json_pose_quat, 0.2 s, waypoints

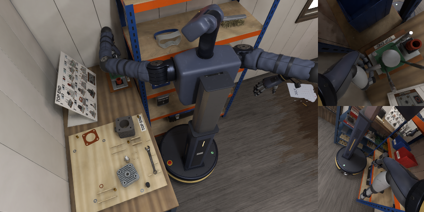R 17 -466 61, 0 0 -100, 13 99 0, 96, tips 15 -12 123, 21 106 124, 4 106 125, -13 107 122, -28 104 102. L 530 478 94, -23 54 -81, -8 82 57, 3, tips 17 -33 107, 18 -58 107, 6 -45 63, -10 -43 55, -22 -42 51. Base. Camera -614 346 1135, 55 -9 -83, -22 -97 -4
{"right": {"position": [0.017, -0.466, 0.061], "rotation": [0.001, -0.066, -0.998, -0.002], "gripper": 0.096, "thumb": [0.015, -0.012, 0.123], "index": [0.021, 0.106, 0.124], "middle": [0.004, 0.106, 0.125], "ring": [-0.013, 0.107, 0.122], "little": [-0.028, 0.104, 0.102]}, "left": {"position": [0.530, 0.478, 0.094], "rotation": [0.101, 0.074, -0.948, -0.294], "gripper": 0.003, "thumb": [0.017, -0.033, 0.107], "index": [0.018, -0.058, 0.107], "middle": [0.006, -0.045, 0.063], "ring": [-0.010, -0.043, 0.055], "little": [-0.022, -0.042, 0.051]}, "base": [0.000, 0.000, 0.000]}

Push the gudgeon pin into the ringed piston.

{"left": {"position": [0.528, 0.475, 0.082], "rotation": [0.106, 0.078, -0.958, -0.254], "gripper": 0.000, "thumb": [0.018, -0.039, 0.104], "index": [0.019, -0.052, 0.104], "middle": [0.007, -0.045, 0.063], "ring": [-0.011, -0.043, 0.056], "little": [-0.021, -0.041, 0.052]}}
